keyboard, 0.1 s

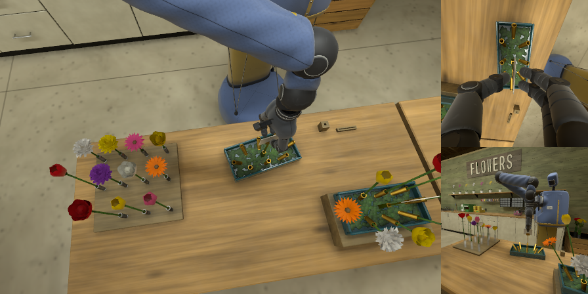R 159 709 300, -2 100 4, -31 -4 95, 17, tips 0 -20 176, 15 19 178, -15 19 178. Base. Camera 1711, -1 94 35, 100 1 0

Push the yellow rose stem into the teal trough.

> r8
